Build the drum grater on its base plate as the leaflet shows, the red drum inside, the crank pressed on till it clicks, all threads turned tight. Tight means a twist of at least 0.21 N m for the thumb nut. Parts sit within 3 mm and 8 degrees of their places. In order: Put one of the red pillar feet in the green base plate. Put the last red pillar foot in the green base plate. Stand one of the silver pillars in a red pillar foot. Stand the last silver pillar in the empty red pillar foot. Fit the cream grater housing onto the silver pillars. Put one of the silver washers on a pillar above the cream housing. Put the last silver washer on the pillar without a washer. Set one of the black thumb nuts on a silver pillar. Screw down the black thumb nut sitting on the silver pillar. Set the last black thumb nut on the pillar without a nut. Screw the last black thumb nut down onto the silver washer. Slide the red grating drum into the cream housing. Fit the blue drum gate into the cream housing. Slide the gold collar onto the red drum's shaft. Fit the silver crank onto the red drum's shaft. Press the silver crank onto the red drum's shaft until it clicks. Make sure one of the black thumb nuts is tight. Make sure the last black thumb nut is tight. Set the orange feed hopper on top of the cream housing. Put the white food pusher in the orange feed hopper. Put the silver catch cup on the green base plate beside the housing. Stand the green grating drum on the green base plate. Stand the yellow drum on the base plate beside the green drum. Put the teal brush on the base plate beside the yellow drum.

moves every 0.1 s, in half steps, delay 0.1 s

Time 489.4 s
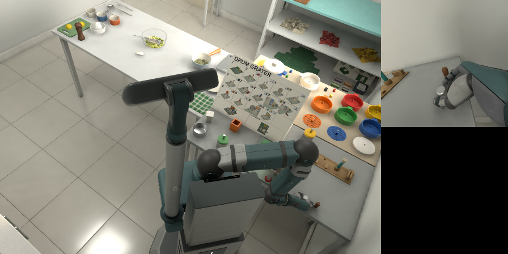C552 R659823400564553556566500425025t515519625i515576625m507543570e610710391

R496500499499500502500
R494500498499500504500t500506500i499498501
Ri500497501
R498502499i500496501
Rt500505500i500495500
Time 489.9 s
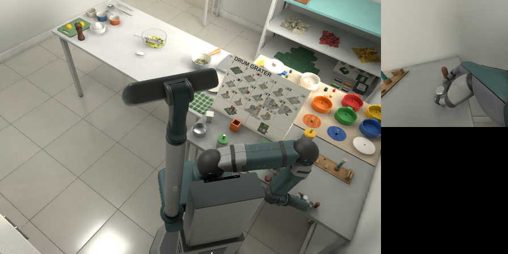C552 R659823400563554555566500425020t515525625i515577626m506543574e610709391

Ri499495500
Rt500499500i499494500
Ri499494499
Ri500492499
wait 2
Ri499495500
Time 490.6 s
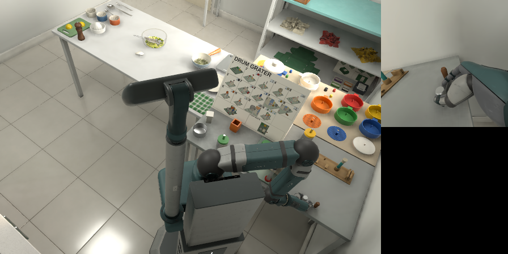C552 R659823400563554555566500425018t515524625i516571625m506543574e610709391

hold
Ri499495500
Ri500493500
hold
Ri500492499
Ri500492499
Ri500492499
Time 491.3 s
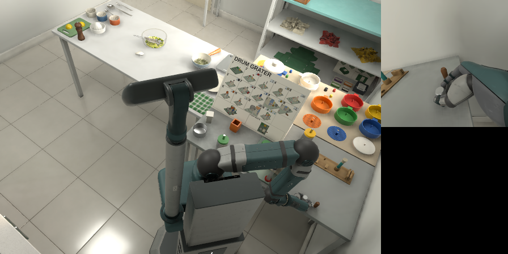C552 R659823400563554555566500425015t515523625i516565626m506543574e610709391

hold
Rt500507498i500496498
Rt501513497i501492497m500500497
Rt501518496i501488496
Rt501516496
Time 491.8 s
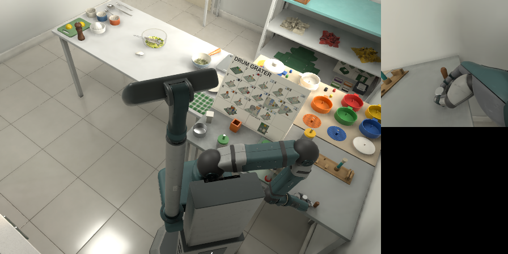C552 R659823400563554555566500425013t515524624i516560625m506543573e610709391

Rm501500497
Ri502488496m501500497
Rt502515497m500500497
Rm500500497
hold
Rm500500497
R502502501497498501500
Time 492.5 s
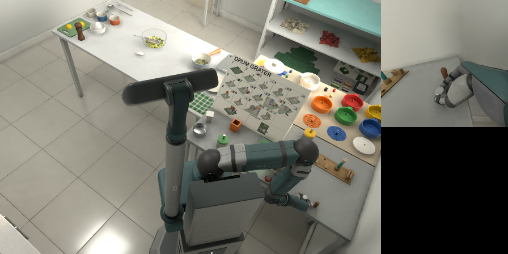C552 R658823400563554555566500425012t515524625i516560626m507543567e610709391

R504502501490496509500m500500497
R504500501483490517500
R506498502475484527500
R507496505466478534500m500501499
R509496505462470535500
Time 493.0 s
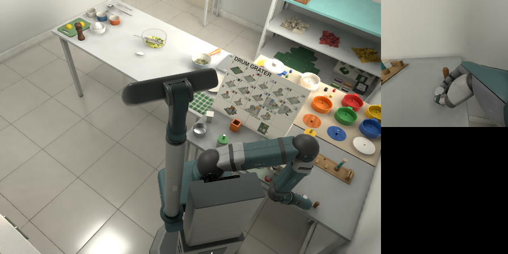C552 R659823400550570551572499431012t515524625i516559625m507544564e607702391

R509498505460466532500
R506498507460462528500
R506500507461460524500
R505500508463456520500t498515496
R505500508462454516500
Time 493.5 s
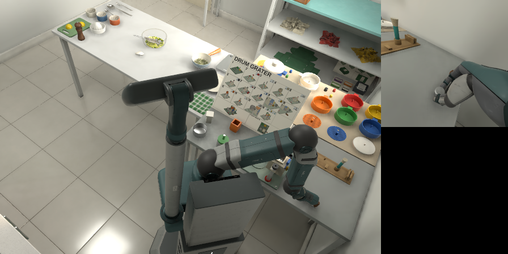C552 R660822400516593532590499457012t518524625i516559625m507544563e601690392

R505502510464452512500
R503502510465452508500
R500502511464450506500
R501502509463448501500
R499504508465450498500
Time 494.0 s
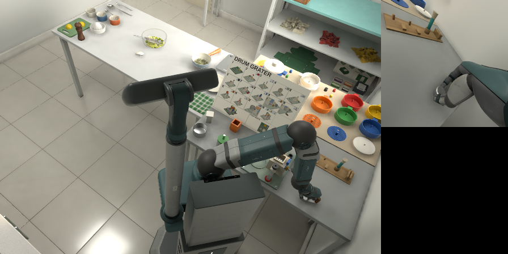C552 R660822401501600503600500499012t516525624i516560625m507544563e599687394

R498504510465450496500
R497504509464450493500
R495506509466450490500
R493506508465452485500
R493508506464454483500
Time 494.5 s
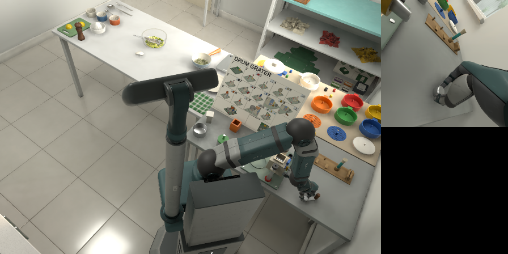C552 R660822401512596475591499542012t516525624i516560625m507544563e599687397

R492508505463456478500t497514497
R492508505465458474500
R490510505464462470500
R490510503463464467500
R491512501464468464500
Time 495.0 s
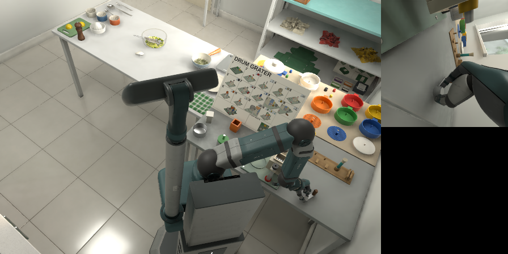C552 R659822402545578457570499572012t514526624i515561626m507544563e601691400

R493510502467474462500
R493508502474482467500
R496506501482488474500t501513496i502487495
R497504501490494486500
hold
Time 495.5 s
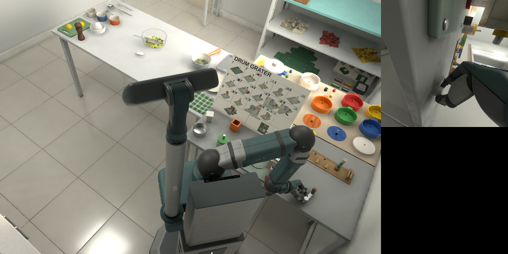C552 R658823402571551452556500583011t512526624i515561625m507544563e607703402

R500502500
Rt503513498
Rt502510498i501490497
Rt501503499i501497499
Rt500499500i500501500
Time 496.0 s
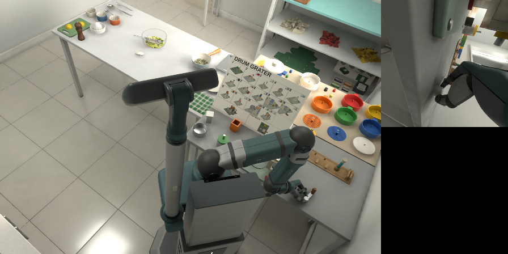C552 R659823402572550452556500583012t513526624i515561625m507544563e608704402

Rt500497500i500503500
Rt500496500i500504500
hold
Rt500499500i500503500
Rt500502500
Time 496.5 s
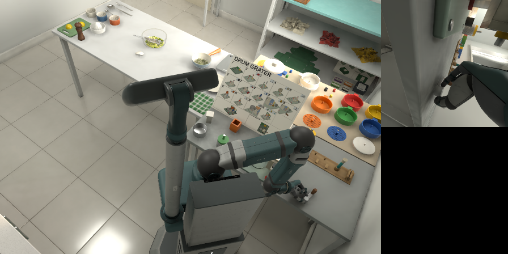C552 R658823402572550452556500583018t513521624i516565625m507544563e608705402

hold
R499500496i500502500m500500501
R500498494t503505500i500496500m500499511
R500498494500502500500
Rt502505500
Rt501500500i500499500
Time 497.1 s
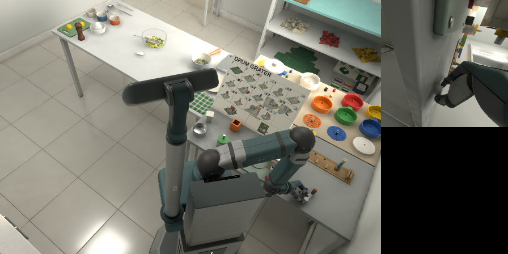C552 R659823401572550451556500583012t515526624i515564626m507543573e608704402

Rt501504499i501495498
Rt501509498i501490497m500500497
Rt501513497i502488496
Rm500500497
Rt501513497m500500497
Ri501489497m500500497
Rm500500497
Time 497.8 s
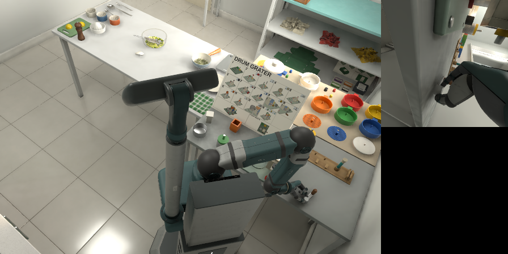C552 R659823401572550451556500583010t515527624i516562625m507544570e608704401

Rt501514496i501487496m500500497
Rt501515496i502485495m500500497
R500498500t502517496i503484495m500500497
R499484502501500503500m500500497
R499468504502500507500
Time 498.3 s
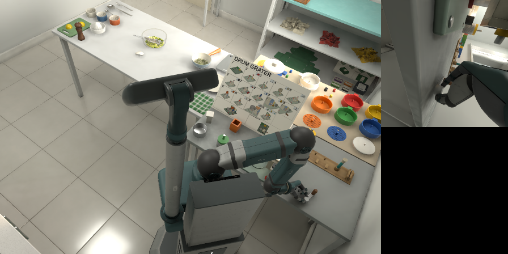C552 R659822401571550451556500583010t515528624i516562625m507544565e608704402

R498462510507502522500t502516495m500501498
R496462516512506536500
R495464519515510546500
R496466524515512552500
R495468526514516554500
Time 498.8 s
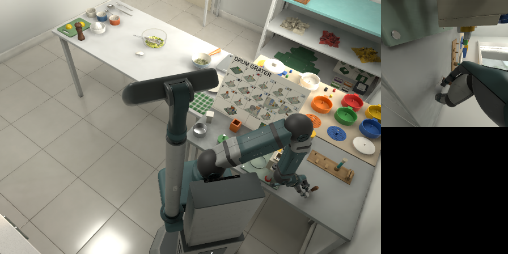C552 R657814404552571453559509580010t515529624i516563625m507545563e598687402

R495470526512518555500
R495474526509520557500
R497476526505520555500
R497478526503522555500
R495480526500522553500
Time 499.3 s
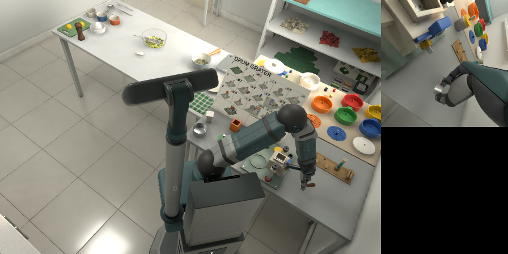C552 R654808411504589456562533571010t515529624i516563625m507545563e589676403

R495484526497524554500
R494488528495524554500
R494490528492524552500
R493490525487524553500
R494492523485526552500
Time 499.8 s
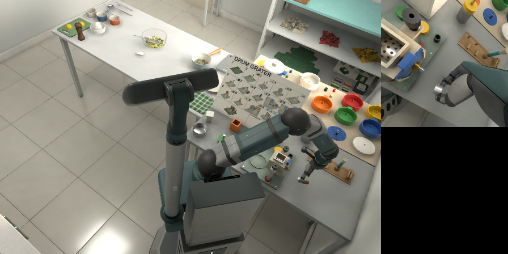C552 R651803418454577456553563556010t515529624i516563625m507545563e596685407

R494496523481524551500
R493500525480524550500
R492504523476522547500
R492510521476520542500
R492516516479514535500
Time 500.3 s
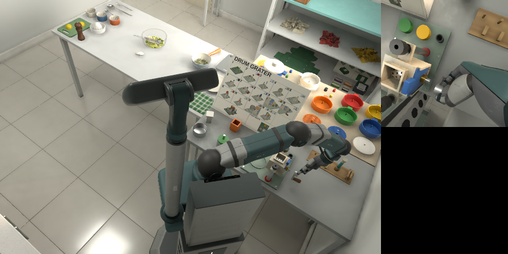C552 R648802424418541460529590533010t515529624i516563625m507545563e608709412

R494518511485510524500
R496518505491506514500
R497512501495502507500
R497508501
hold
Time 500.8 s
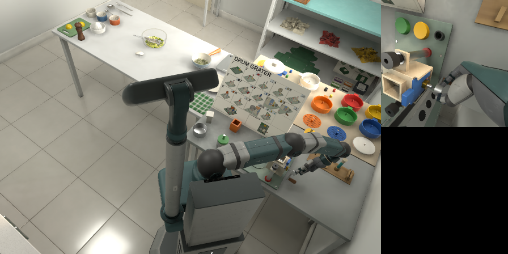C552 R647805426411524462516596522010t515529624i516563625m507545563e611730415

hold
hold
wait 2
R497500501499500497500
R492500504499502496500
R490500505
